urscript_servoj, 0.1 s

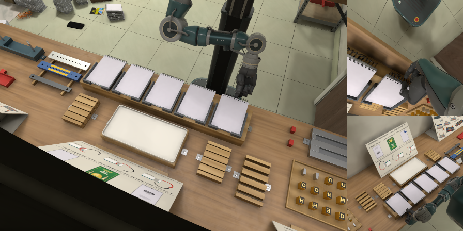R joints 31 9 -89 107 0 -93 -87, 367 126 53, 93 4 -37, -37 11 -92, 2, tips 17 33 107, 19 57 108, 7 44 68, -10 41 61, -21 40 55. Torso joints 788. Base. Camera 935 83 817, -46 -18 -87, -38 93 1
servoj([0.5438, 0.1528, -1.5610, 1.8750, -0.0018, -1.6260, -1.5178])
rq_move(250)
set_thumb([0.017, 0.033, 0.107])
set_index([0.019, 0.057, 0.108])
set_middle([0.007, 0.044, 0.068])
set_ring([-0.010, 0.041, 0.061])
set_little([-0.021, 0.040, 0.055])
set_torso([0.788])
set_base([0.000, 0.000, 0.0000])

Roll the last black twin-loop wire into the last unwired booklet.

servoj([0.5454, 0.1522, -1.5880, 1.8802, -0.0582, -1.6325, -1.4999])
rq_move(254)
set_thumb([0.017, 0.035, 0.106])
set_index([0.019, 0.054, 0.107])
set_base([0.000, 0.000, 0.0002])
